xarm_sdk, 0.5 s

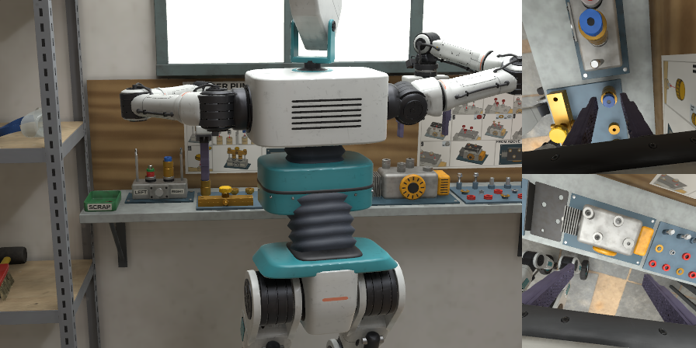R 311 -401 221, 0 0 -100, 0 -100 0, 128. L 519 224 75, 0 0 -100, 99 -13 0, 42. Base. Camera -1679 457 631, 95 -18 -25, -19 -98 -1
right.set_servo_cartesian([311.3, -401.4, 221.0, -180.0, 0.0, 0.0])
right.set_gripper_position(850)
left.set_servo_cartesian([519.2, 223.9, 74.9, 179.9, 0.0, 82.5])
left.set_gripper_position(282)
base.move(0.0, 0.0, 0.0)

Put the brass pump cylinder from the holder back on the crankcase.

right.set_servo_cartesian([311.3, -401.5, 221.0, -180.0, 0.0, 0.0])
left.set_servo_cartesian([519.1, 223.5, 36.9, 179.9, 0.0, 82.5])
base.move(-0.1, 0.0, 0.0)
